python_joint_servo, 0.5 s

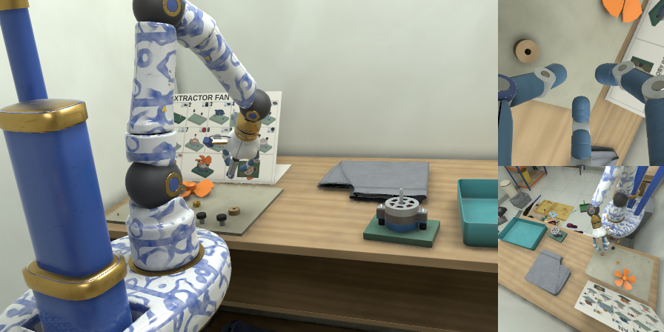R joints 2 7 -13 137 64 44 -80, 433 59 138, 33 54 -78, 89 10 45, 30, tips 0 -23 146, 20 12 147, -19 11 147. Torso joints 484. Base. Camera -686 -712 595, 80 52 -32, 51 -85 -10
arm.servo_j([0.035, 0.130, -0.232, 2.385, 1.125, 0.770, -1.402])
arm.gripper.move(0.030)
arm.move_thumb(0.000, -0.023, 0.146)
arm.move_index(0.020, 0.012, 0.147)
arm.move_middle(-0.019, 0.011, 0.147)
torso.move(0.484)
base.move(0.000, 0.000, 0.000)

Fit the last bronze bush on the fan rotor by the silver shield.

arm.servo_j([-0.346, 0.173, -0.120, 2.252, 0.496, 0.535, -0.448])
arm.move_middle(-0.020, 0.012, 0.147)
